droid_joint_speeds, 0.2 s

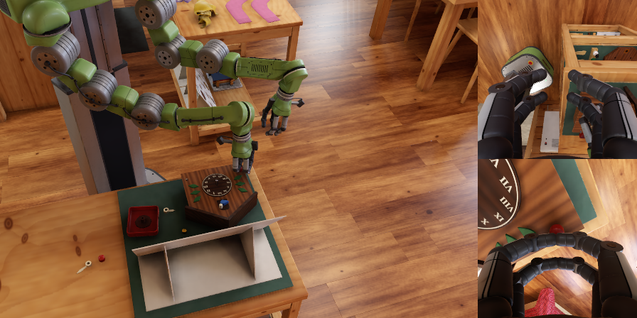R joints -34 40 16 48 138 122 53, 582 134 85, 9 5 -100, -48 88 0, 0, tips 18 -6 129, 18 4 129, -18 5 130, -18 -5 130. L joints 18 18 69 15 128 149 -108, 550 310 143, -14 -21 -97, 85 -52 -1, 27, tips 18 21 147, 18 -22 146, -18 -22 146, -18 22 146. Torso joints 683. Base. Camera 1287 -716 1277, -45 53 -72, 74 68 3

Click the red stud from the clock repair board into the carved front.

[0.00, 0.00, -0.01, 0.00, 0.01, -0.01, 0.01, 1.00, 0.000, -0.098, 0.042, 0.000, 0.131, 0.060, 0.000, 0.132, 0.063, 0.000, -0.130, 0.064, 0.00, 0.00, 0.01, 0.00, 0.00, 0.00, 0.00, 0.78, 0.000, 0.000, 0.000, 0.000, 0.000, 0.000, 0.000, 0.000, 0.000, 0.000, 0.000, 0.000, 0.000, 0.000, 0.000, 0.00]
